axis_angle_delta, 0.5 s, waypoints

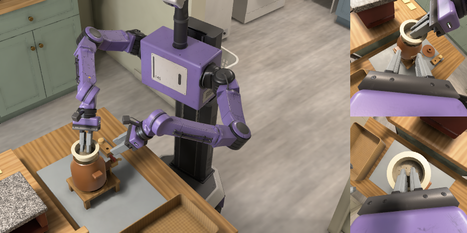R 668 23 257, 46 29 -84, 52 -85 0, 13. L 617 134 297, 41 -65 -64, -85 -53 0, 40. Base. Camera 1444 995 1498, -60 -44 -66, -60 80 2

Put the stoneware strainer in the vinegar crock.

right position: 0.0 0.0 -3.3; gripper: 0.0
left position: 0.0 0.0 0.0; rotation: 0.99 -0.09 -0.09 0.1; gripper: 4.1
base: 0.0 0.0 0.0
